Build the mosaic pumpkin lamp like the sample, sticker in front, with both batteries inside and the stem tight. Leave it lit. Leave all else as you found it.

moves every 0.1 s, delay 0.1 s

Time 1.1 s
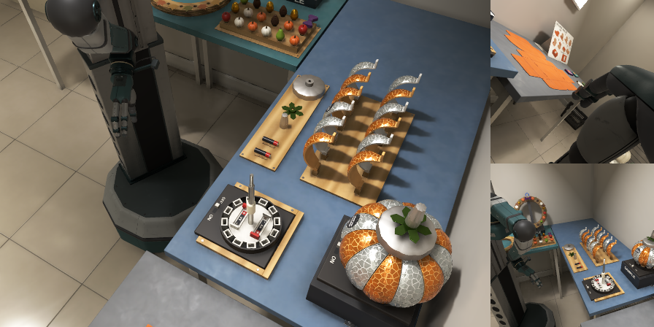C553 R421718450503588453495453412096t515488623i521606624m504606625e417622438

hold
Rm500498500
Ri498500500m500481499
Ri496500500m500456485
Ri495500500m501444462
Rm502457456
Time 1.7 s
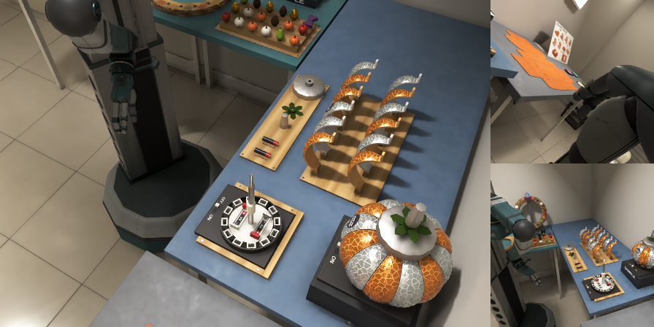C553 R421718450503588453495453412087t515488623i519605624m504574618e417622438

Ri498500500m502480467
Rm501495486
Rm501498493
Rt500501500i499499500m500500495
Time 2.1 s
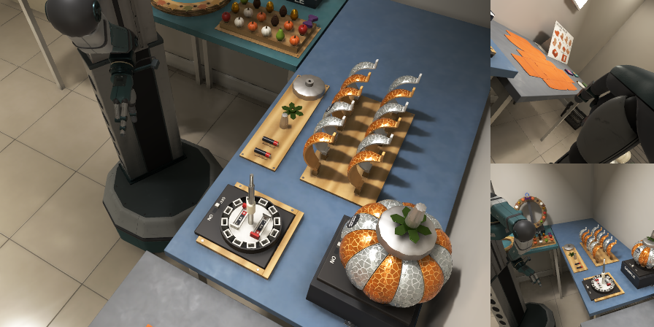C553 R421718450503588453495453412072t515488623i516605624m506543579e417622438

R507502496503497499500t500504501i499496501
R519505488507493498500t500516504i500484504m500500497
R533506482511490498500t500507501i500494501m500500499
R544505478515487498500t500512502i500488502m500500499
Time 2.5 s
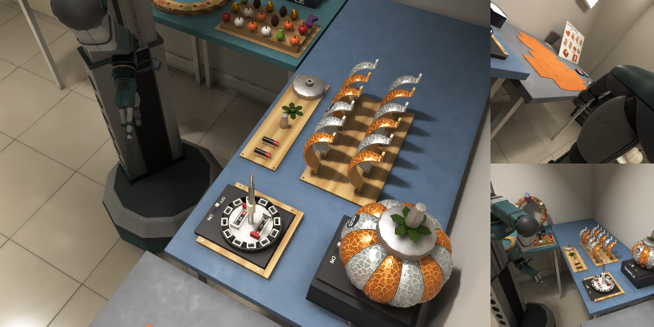C553 R427720447508591459501459409059t515496625i515596626m506543574e421618437

R552501480517487498500t500500499i500501499m500500501
R556496484518488498500t500501499i500499499
R556489491516489499500t500499499i500503499
R554482499514490499500t500509501i500491501m500500498
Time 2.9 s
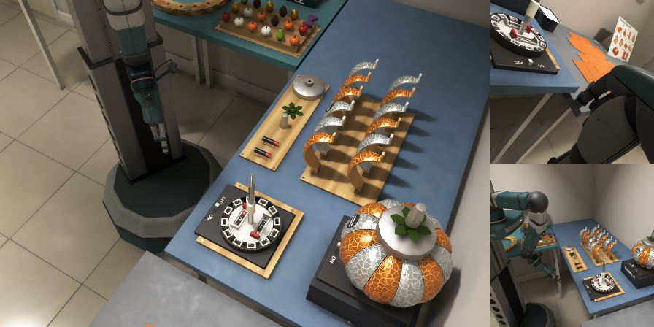C553 R450720439516598485518483403053t515500625i515593626m506543574e441596440

R551476506512491499500t500503500i500497500m500501500
R548470512510492499500t500502499i500499499
R544466518508493498500i500502499m500500501
R540464523506493497500t500501499i500499499
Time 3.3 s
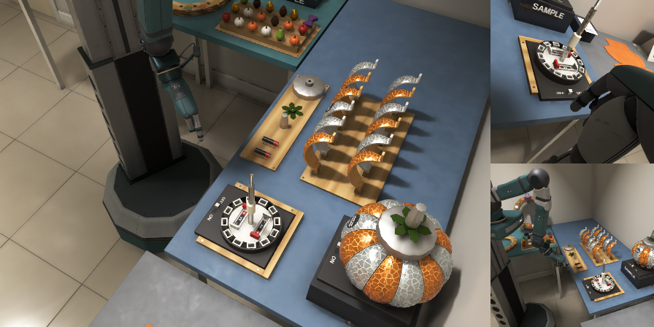C553 R471708443518598504530498405048t516504625i515590626m506544574e457574451

R537463525505493497500t500503500i500496500
R536463525505493498500t500516500i501484500m500500498
R536463525505493498500t500503500i500498500m499500500
R536462525505494498500t500499500m500500501
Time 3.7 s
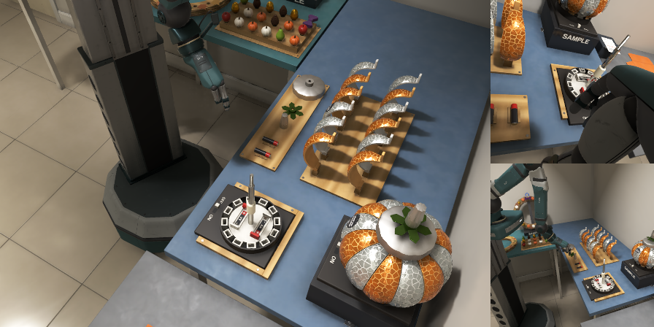C553 R487692454520597513540504409036t515512625i516581626m506544573e463555468

R537461525505494498500m500500501
R536462526505494498500
R536463526505495499500
R537462525505495499500i500501500
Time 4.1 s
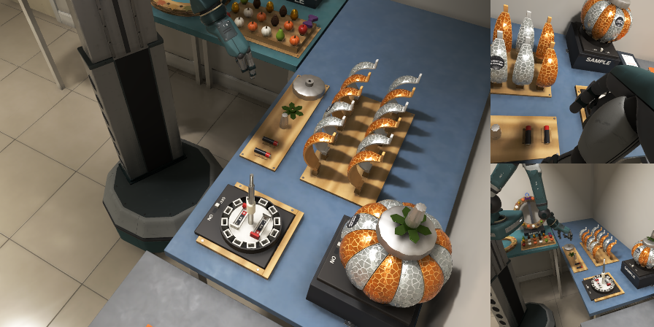C553 R503675464521595522548509413042t515507624i515586625m506544574e460539486

R537461526505495499500
R536462526505496499500
R533465524504497500500
R529470521504497500500
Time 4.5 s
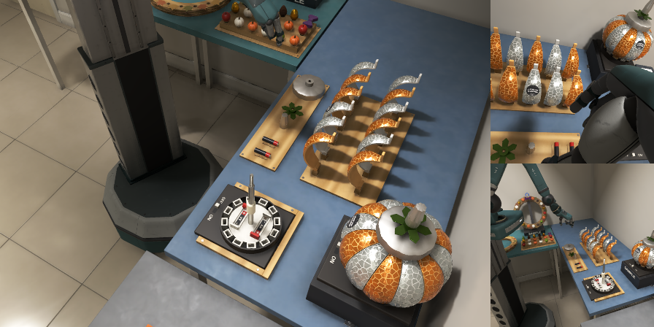C553 R518658475520593530554515417043t516507624i515586625m506544574e453529500

R522477517503498500500
R514486511
R508493506
hold
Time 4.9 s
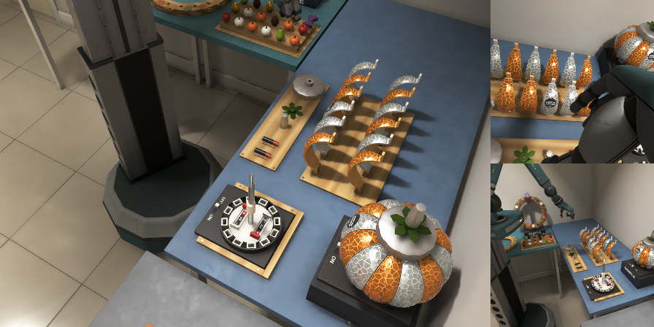C553 R526649481519592533556518419043t516507624i515586625m506544574e450526506

R501500501500500500500
R500500501
hold
B502500505
B508500518
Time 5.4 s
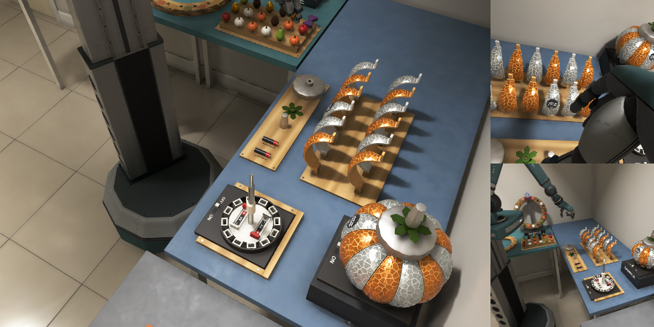C553 R527649481519592534556518419043t516507624i515586625m506544574e450526506

B515500535
B521501550
R502501500 B525501560
B527502565
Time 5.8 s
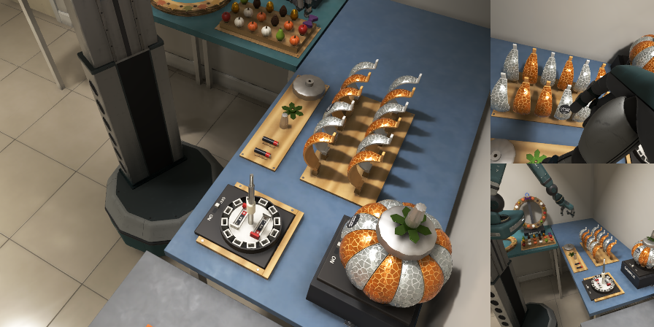C553 R534649488516592536563518425043t516507624i515586625m506544574e455526506

B527502565
B525502560
B522501549
B516501535
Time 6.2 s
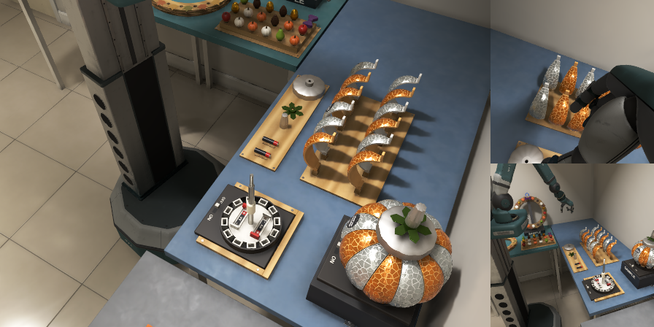C553 R548649505508592538577518439043t516507624i515586625m506544574e467526506

R499499500 B508500519
R498499500 B506500510
R498499500 B514500514
B528501528
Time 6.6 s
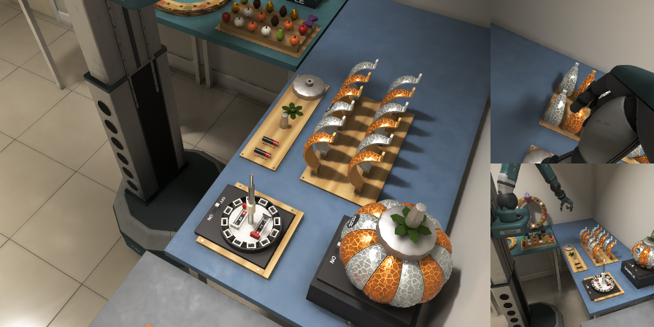C553 R553649511506592538581518445043t516507624i515586625m506544574e472526506

R504502498 B541502542
R504502499 B551502550
B557503555
B558503558
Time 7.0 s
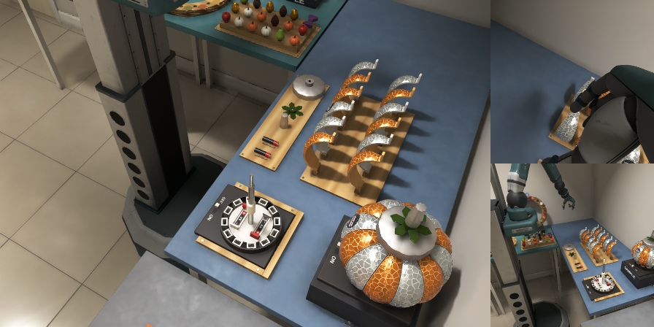C553 R567649516501592539587518454043t516507624i515586625m506544574e487526503

R500500501 B553503553
B545502544
B534501533
R498499500 B520501519
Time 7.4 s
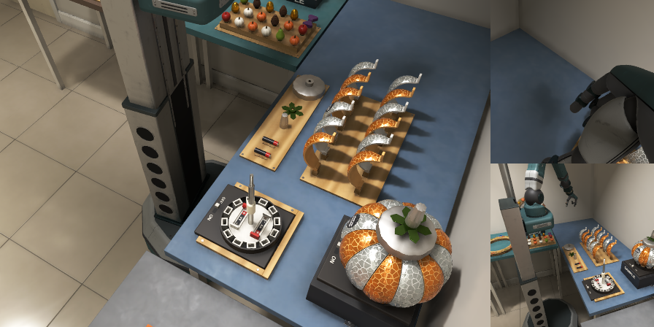C553 R585649527495592539593518469043t516507624i515586625m506544574e508526501

hold
hold
R498499500
hold
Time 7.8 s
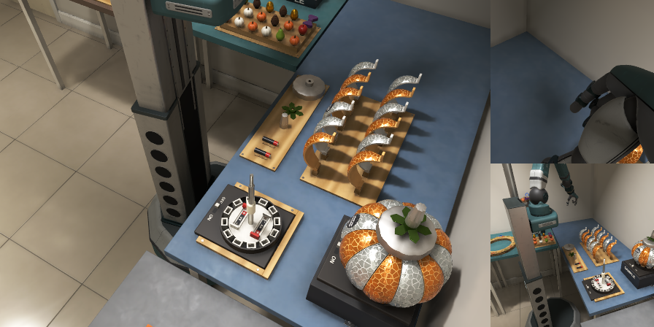C553 R588649530493592538594518472043t516507624i515586625m506544574e513526501

hold
hold
hold
R492507491502506504500
